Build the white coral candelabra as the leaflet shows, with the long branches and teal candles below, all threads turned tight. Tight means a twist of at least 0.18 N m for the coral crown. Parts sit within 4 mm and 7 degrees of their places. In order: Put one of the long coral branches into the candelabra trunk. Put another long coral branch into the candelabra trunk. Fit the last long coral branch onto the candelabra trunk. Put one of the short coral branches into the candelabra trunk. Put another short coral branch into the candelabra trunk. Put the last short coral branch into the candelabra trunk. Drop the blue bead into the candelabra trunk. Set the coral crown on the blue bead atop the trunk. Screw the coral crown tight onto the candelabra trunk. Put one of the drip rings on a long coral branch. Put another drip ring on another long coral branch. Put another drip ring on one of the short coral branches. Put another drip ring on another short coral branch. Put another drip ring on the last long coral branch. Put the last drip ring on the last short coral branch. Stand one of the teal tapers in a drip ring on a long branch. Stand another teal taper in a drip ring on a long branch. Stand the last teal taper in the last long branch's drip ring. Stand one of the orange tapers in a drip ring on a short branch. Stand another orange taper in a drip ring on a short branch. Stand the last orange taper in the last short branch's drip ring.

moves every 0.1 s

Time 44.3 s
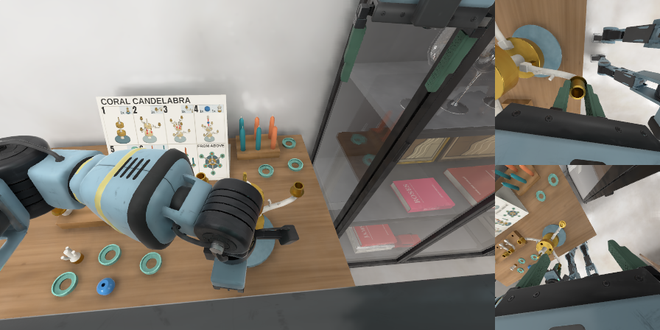C549 R552541329500600500597500475110e614508287 L495615284500600500487500401026e419561300

L500506500
L500506500
L500505500
L500505500
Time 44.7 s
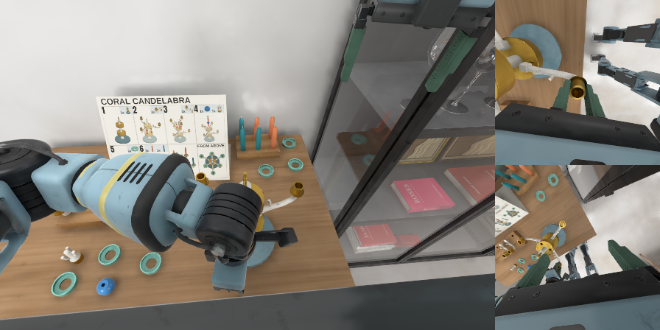C549 R552541329500600500597500475110e614508287 L495617284500600500487500401026e419562300

L500505500
L500505500
L500505499
L500505499
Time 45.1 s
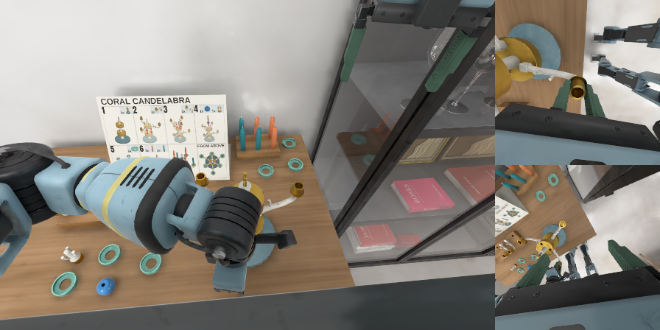C549 R552541329500600500597500475110e614508287 L495620284500600500487500401026e419564299

L500505500
L500504500
hold
hold
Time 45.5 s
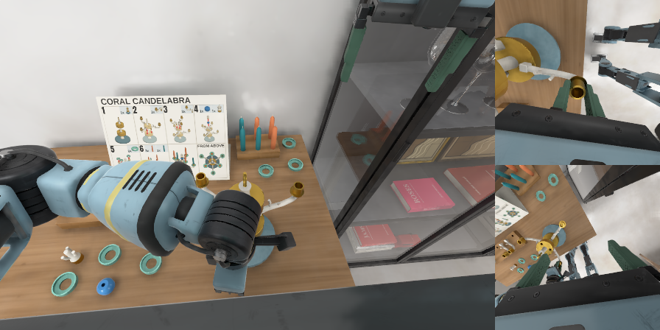C549 R552541329500600500597500475110e614508287 L495621284500600500487500401026e419565299

L500500500500500500517
hold
hold
hold
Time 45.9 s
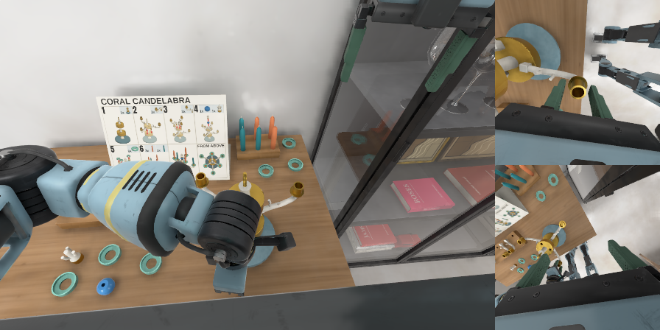C549 R552541329500600500597500475110e614508287 L495621284500600500487500401043e419565299

L500499500
L500493500
L500484500
L497475501
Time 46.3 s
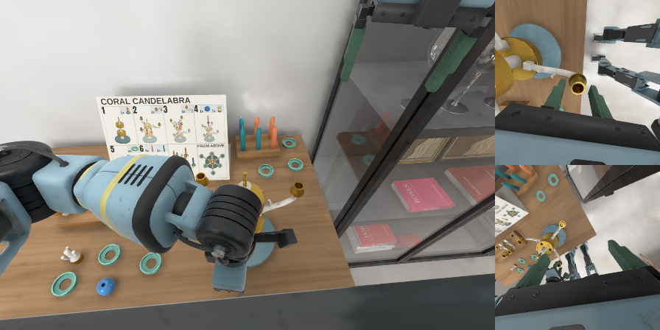C549 R552541329500600500597500475110e614508287 L495617284500600500487500401043e419563300

L493469503
L477475509500499500500
L458487516500498500500
L445499520500497500500
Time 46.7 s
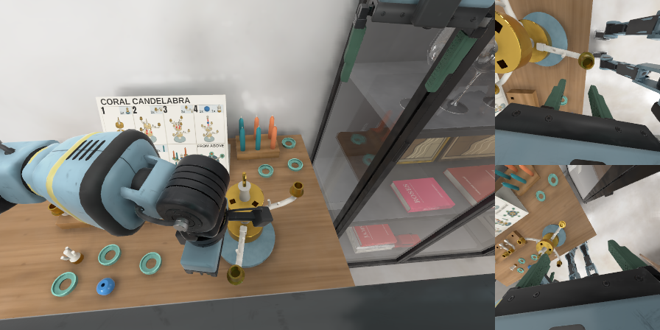C549 R552541329500600500597500475110e613508287 L482608289500600501489501401043e408557298

L441506521501497500500
L441509521501497500500
L442509521
L442509522501498500500e454493461
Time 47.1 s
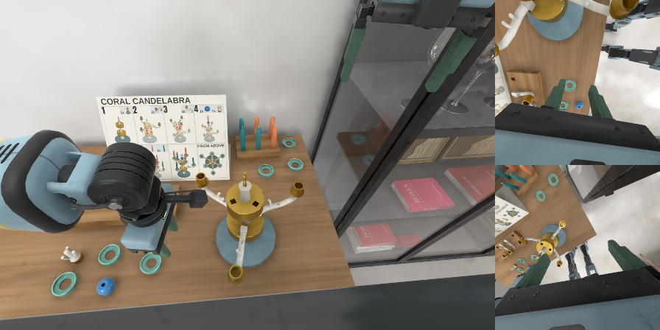C549 R552541329500600501597500475110e614508287 L457612299500600501493501400043e384556283

L441510522501497501500e460492461
L441510521501497501500
L441509522501497500500
L441509522501497500500
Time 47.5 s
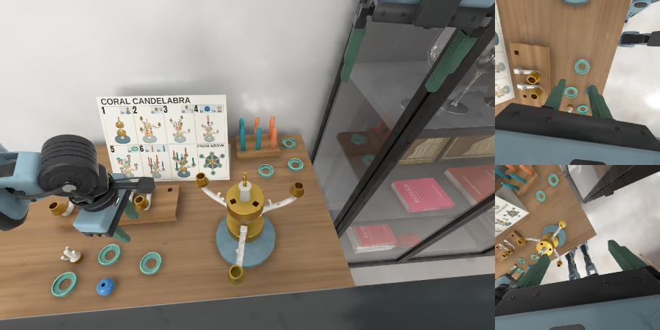C549 R552541329500600501597500475110e614508287 L432616309500600503497503400043e369553267

L441509521
L442509521501498501500
L441509522501497501500
L441509522501497500500
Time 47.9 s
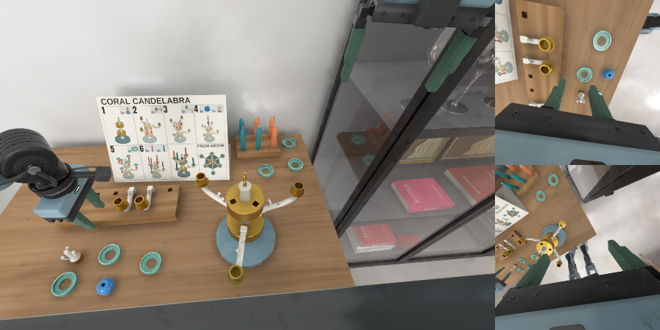C549 R552541329500600501597500475110e614508287 L407620318500600503501503400043e362552255

L441509521501497500500e495496489
L441509521
L441508522501498501500
L443509521501497501500
